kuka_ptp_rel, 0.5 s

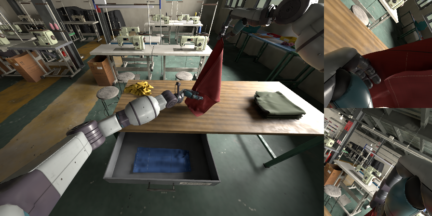R joints 100 62 -58 94 86 -41 0, 855 -313 1333, 49 29 -82, 71 41 57, 0, tips 17 51 152, 29 59 154, 4 61 155. L joints 74 18 -70 86 44 -25 114, 787 -255 989, -3 -98 -18, -93 -4 36, 68, tips 21 -14 153, 30 -102 154, 6 -102 155. Torso joints 500. Base. Head 0 45. Camera 184 0 1471, 71 0 -71, 0 -100 0

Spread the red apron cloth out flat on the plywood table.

R: PTP_REL {A1 0.05, A2 -0.10, A3 0.00, A4 -0.11, A5 0.00, A6 -0.05, A7 -0.04}
L: GRIP(68.1)
